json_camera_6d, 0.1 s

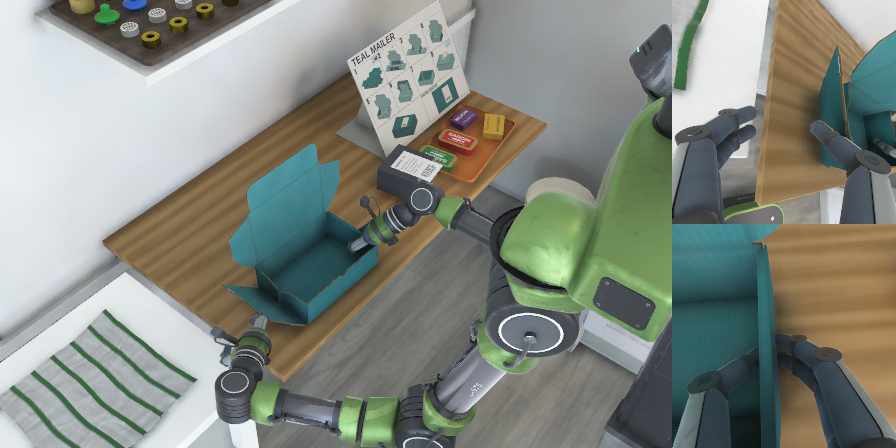R 56 36 1803, -43 23 87, 67 -56 48, 4, tips 0 -24 143, 12 -2 146, -12 -3 145. L -194 236 1551, -24 -7 97, 57 -82 9, 60, tips 0 39 146, 12 -38 147, -12 -39 146. Base. Camera 2221, 0 -70 -71
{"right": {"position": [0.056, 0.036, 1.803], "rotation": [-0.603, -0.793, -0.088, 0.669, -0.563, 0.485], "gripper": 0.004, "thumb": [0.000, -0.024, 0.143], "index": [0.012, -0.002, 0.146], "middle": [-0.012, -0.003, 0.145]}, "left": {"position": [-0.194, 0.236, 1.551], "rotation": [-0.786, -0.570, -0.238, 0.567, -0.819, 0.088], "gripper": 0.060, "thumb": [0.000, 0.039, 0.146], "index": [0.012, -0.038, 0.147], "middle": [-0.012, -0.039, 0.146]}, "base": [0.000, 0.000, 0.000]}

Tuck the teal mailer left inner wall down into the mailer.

{"right": {"position": [0.056, 0.041, 1.807], "rotation": [-0.610, -0.788, -0.083, 0.667, -0.568, 0.482], "gripper": 0.000, "thumb": [0.000, -0.014, 0.140], "index": [0.012, -0.011, 0.142], "middle": [-0.012, -0.013, 0.139]}, "left": {"position": [-0.208, 0.217, 1.565], "rotation": [-0.817, -0.542, -0.198, 0.547, -0.837, 0.030], "gripper": 0.060, "thumb": [0.000, 0.039, 0.146], "index": [0.012, -0.038, 0.147], "middle": [-0.012, -0.039, 0.146]}, "base": [0.000, 0.000, 0.000]}
